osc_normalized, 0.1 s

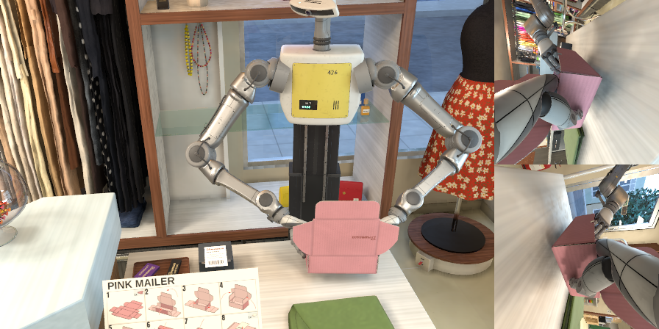R 519 -45 72, 70 18 -69, -13 98 12, 4, tips 17 43 132, 25 63 135, 6 64 136, -12 65 131. L 512 192 72, 68 -7 -73, 2 100 -8, 3, tips 19 -50 131, 25 -69 135, 7 -70 135, -12 -70 131. Base. Camera 1902 -96 1118, -89 -9 -45, -9 100 -3

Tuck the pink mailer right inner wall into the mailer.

[0.000, 0.000, 0.000, 0.000, 0.000, 0.000, 0.99, 0.000, 0.000, 0.000, 0.000, 0.000, 0.000, 0.000, 0.000, 0.000, 0.000, 0.000, 0.000, 0.000, 0.000, 0.000, 0.000, 0.000, 0.000, 1.00, 0.000, 0.000, 0.000, 0.000, 0.000, 0.000, 0.000, 0.000, 0.000, 0.000, 0.000, 0.000, 0.007, -0.023, 0.008]
